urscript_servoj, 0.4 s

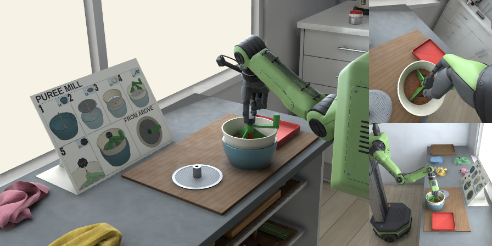R joints 43 27 76 -109 61, 585 -416 152, -3 24 -97, 22 -95 -24, 26, tips 15 18 124, 15 76 125, 6 43 74, -10 40 66. Torso joints 689. Base. Camera -189 808 764, 59 -70 -40, -78 -62 -5
servoj([0.7447, 0.4675, 1.3251, -1.9017, 1.0648])
rq_move(185)
set_thumb([0.015, 0.018, 0.124])
set_index([0.015, 0.076, 0.125])
set_middle([0.006, 0.043, 0.074])
set_ring([-0.010, 0.040, 0.066])
set_torso([0.689])
set_base([0.000, 0.000, 0.0000])

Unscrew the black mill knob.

servoj([0.7418, 0.4673, 1.3217, -1.8954, 1.0644])
rq_move(212)
set_thumb([0.015, 0.026, 0.124])
set_index([0.015, 0.069, 0.125])
set_base([0.000, 0.000, -0.0001])
